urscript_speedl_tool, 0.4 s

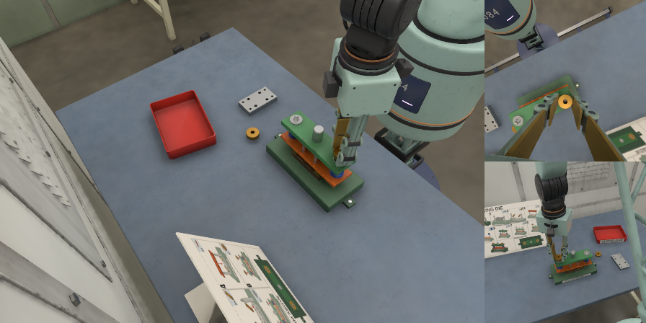R 180 628 480, 1 100 0, 4 0 -100, 37. Base. Camera 790, -5 81 59, 100 6 0

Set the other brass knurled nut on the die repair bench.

speedl(in_tool([0.001, -0.002, 0.000, 0.00, -0.01, -1.54]), a=5)
rq_move(220)
set_base([0.000, 0.000, 0.000])
